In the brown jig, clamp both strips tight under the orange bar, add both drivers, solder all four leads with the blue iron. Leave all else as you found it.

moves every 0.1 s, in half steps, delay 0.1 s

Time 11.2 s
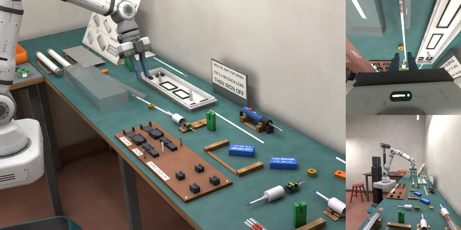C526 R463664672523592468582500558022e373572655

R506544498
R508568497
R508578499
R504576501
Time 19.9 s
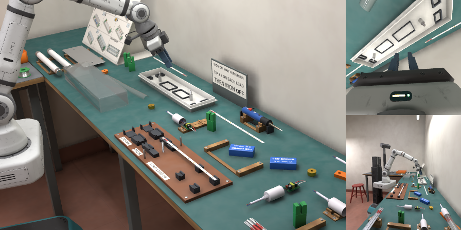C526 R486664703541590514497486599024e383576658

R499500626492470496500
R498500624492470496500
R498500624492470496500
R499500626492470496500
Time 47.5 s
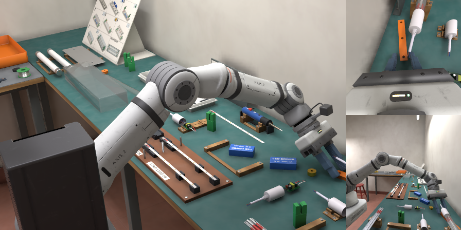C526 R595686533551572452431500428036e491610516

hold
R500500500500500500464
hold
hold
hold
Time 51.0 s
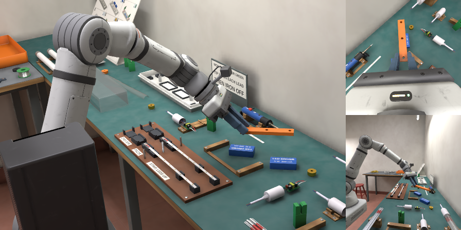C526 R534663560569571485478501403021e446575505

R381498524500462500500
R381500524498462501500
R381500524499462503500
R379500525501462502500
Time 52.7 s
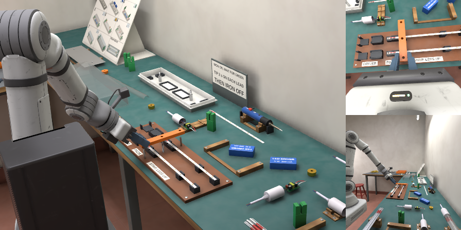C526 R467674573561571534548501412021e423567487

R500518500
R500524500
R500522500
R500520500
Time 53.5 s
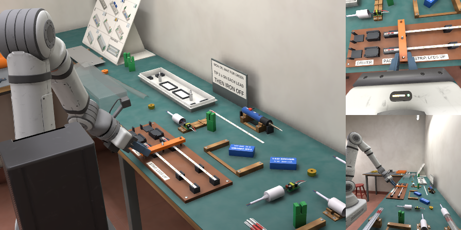C526 R468681573561571534548501412021e423568493

R500500500501500502515
hold
hold
hold
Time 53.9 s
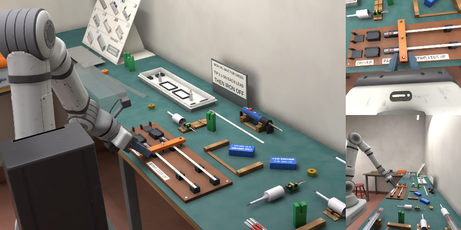C526 R468681573561572534548501412032e424568493

hold
hold
R489478493
R480456490501502502500
R482444496506506517503
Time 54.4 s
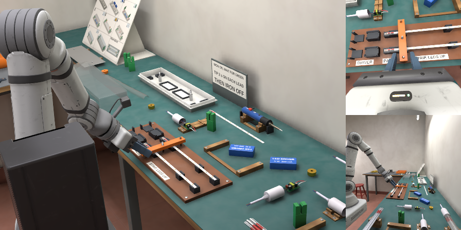C526 R467680572561572534548501412036e423567491

R493446509510510533505
R505450519514514544500
R511460526515516548505
R514466527513516546500
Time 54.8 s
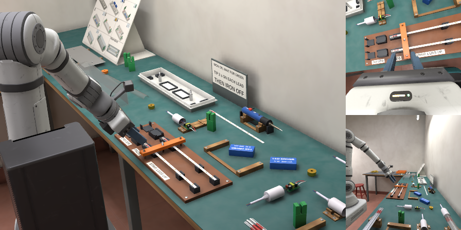C526 R465668573547581535540516410041e422566479

R513470523509516543500
R507478519508512533500
R505486513504508522500
R501492508502504512500
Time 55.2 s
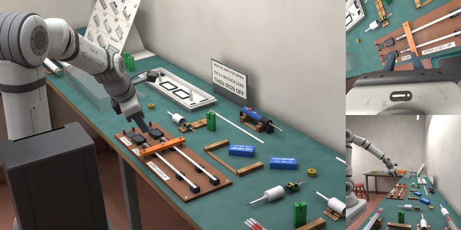C526 R468662578525589538523533408043e424566479

hold
hold
hold
B503500500
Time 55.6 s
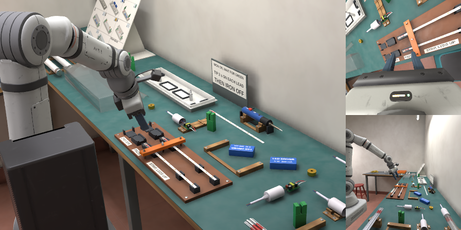C526 R468661579521590538519535408043e424566480

B508500500
B515500500
R500500500 B522500500
B528500500
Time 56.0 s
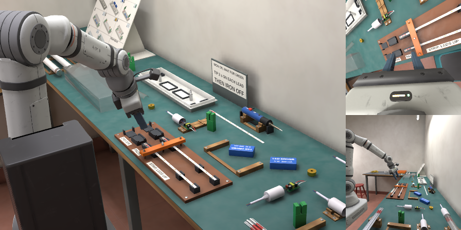C526 R466661582521590539519535408043e423566483

B534500500
B540500500
B545500500
B549500500
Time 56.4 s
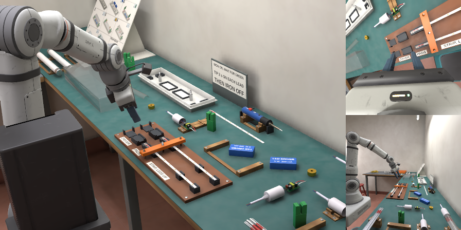C526 R460661595521590538519535408043e416566495

B553500500
B556500500
B558500500
B559500500
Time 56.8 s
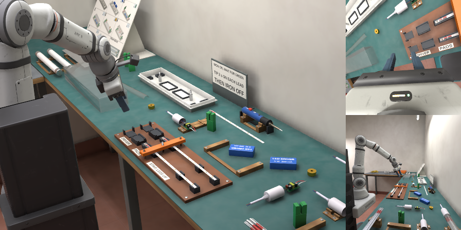C526 R450661615521590538519535408043e407566515

B560500500
B559500500
B557500501
B555500501
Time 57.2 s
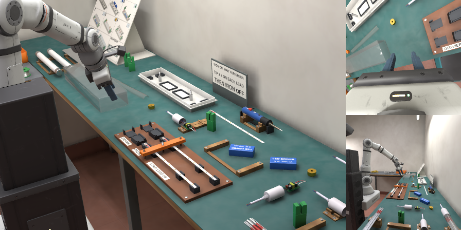C526 R439661638521590538519535408043e396566538

B552500501
B548500501
B543500501
B538500501
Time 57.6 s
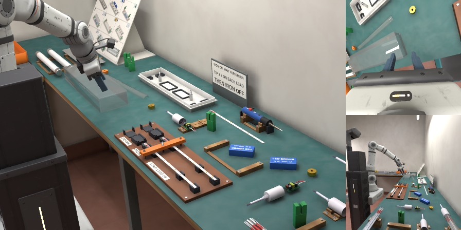C526 R430661657521590538519535408043e386566558

B533500501
B526500501
B519500501
B513500501
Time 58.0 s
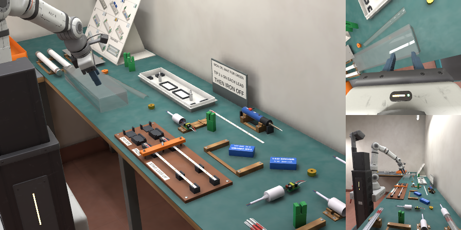C526 R423661670521590538519534408043e380566571

B506500500
B503500493
B506500479
R501500502 B510500459
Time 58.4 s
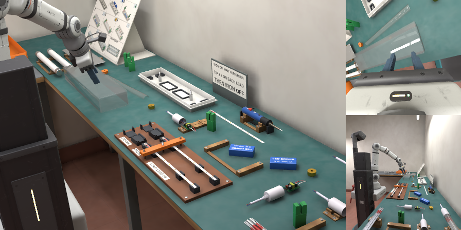C526 R422661673521590538519535408043e378566574

B513500439
R503500497 B516499422
B519498410
R502500499500502500500 B520498404
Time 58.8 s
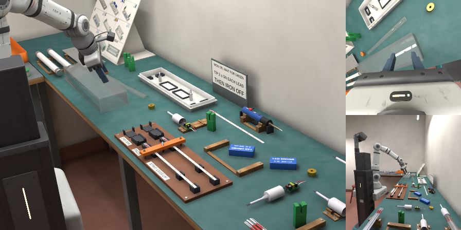C526 R433661673525590536510535407043e378566579

B519499403
B517498408
B514497419
R500500500 B509497436
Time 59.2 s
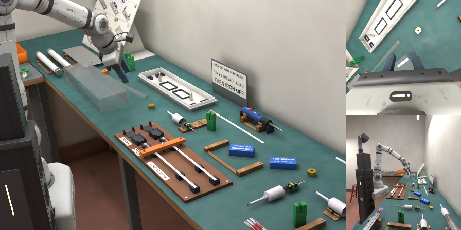C526 R452661669532590530491535407043e380566587

B505496458
R499500503
R496498501500498500500
hold
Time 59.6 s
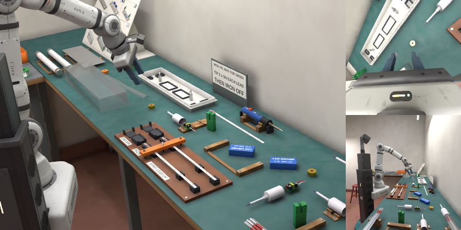C526 R461661663535590527481535408043e382566589

hold
hold
R489500523503502503500 B500500500
R476502551506504506500
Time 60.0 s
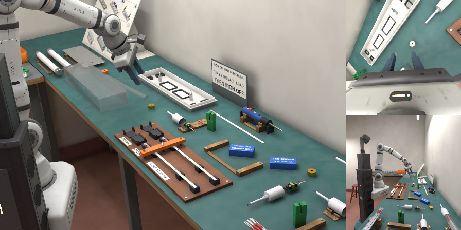C526 R461661663535590527482535408043e382566589

R464504581508504510500
R456506601509506514497
R451506611510508516500
R448506615508508516500
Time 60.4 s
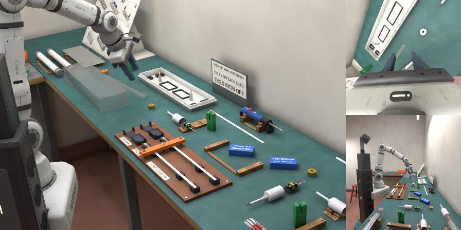C526 R454661678530591530476538411043e385567595

R447506617504508516500
R445508618502508516500
R446508615497508516500
R447508613493510517500
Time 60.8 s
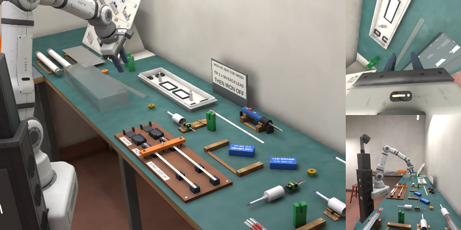C526 R443663703521593531466537414040e390570610

R448510615489510517500
R447512613486510516497
R447510611482510515500
R448510608478512516500
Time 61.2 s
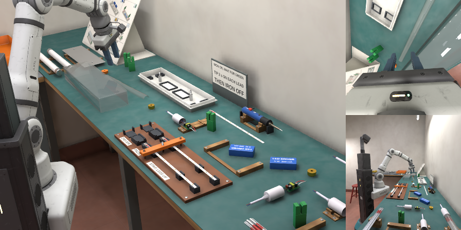C526 R431665727512597522456525414040e393580631

R451510601478512515500
R457510588479510512500
R468506565484506510500
R482504543489504506500
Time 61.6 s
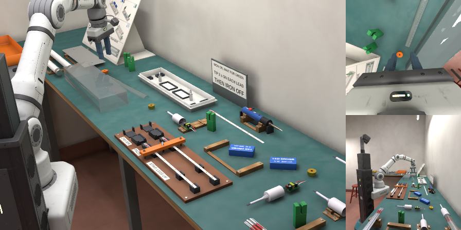C526 R420667748503600505447506415037e394600655

R492498520
R496498508
hold
hold
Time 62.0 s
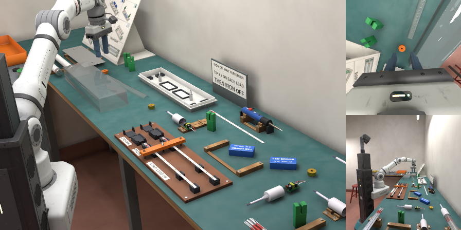C526 R417668753500600500445500416037e395610663

R499518504500492500500
R498538507500486500500
R497558510500484500500
R499566509500486500500
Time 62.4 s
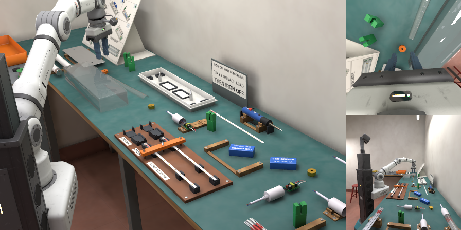C526 R417672754500600500450500414037e395611664

R500562506500490500500
R499552503
R499536498
R500524500
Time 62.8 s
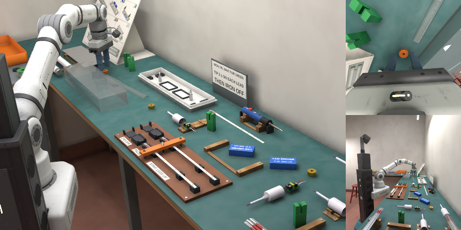C526 R417684756500600500456500410037e395614666

hold
R500504500
R499498498500500500463
hold
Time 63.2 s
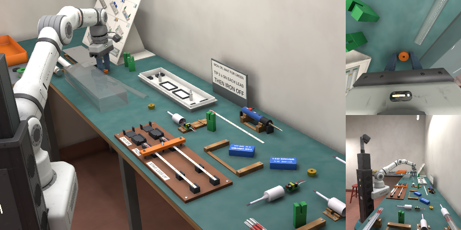C526 R417688756500600500456500410037e395615666

R500498500
hold
hold
hold
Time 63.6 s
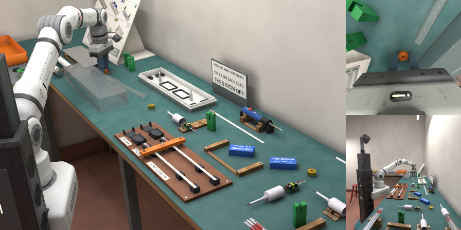C526 R417688756500600500456500410027e395615666

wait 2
R500474500
R501444497
R505412490
R508400476
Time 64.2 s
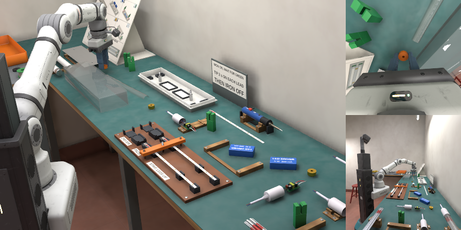C526 R417680755500600500456500410027e395614666

R519420440501498502500
R531450404
R539476384500498500500
R539492379499496498500
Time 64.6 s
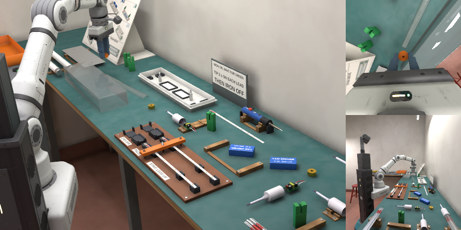C526 R422665741500600501457500410027e396599654

R541500379
R540500377498498501500
R540500377498498501500
R539500379498496501500
